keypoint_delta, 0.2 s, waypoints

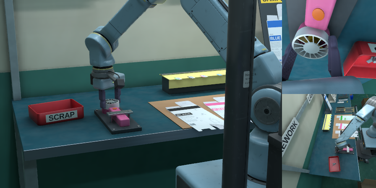R -121 391 1346, 0 100 2, -66 2 -75, 54. Camera 434, 0 26 97, 100 1 0

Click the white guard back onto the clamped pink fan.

R500518502494501489506499504
